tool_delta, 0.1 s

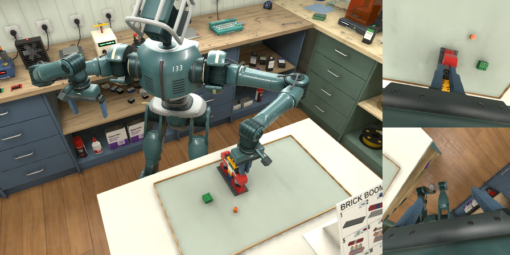R -398 673 808, 0 100 0, -98 0 18, 110. L 183 829 646, 0 100 0, -92 0 -39, 14. Base. Camera 958, -1 68 73, 100 2 0

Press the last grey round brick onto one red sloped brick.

R500500500 L500500500500500500511
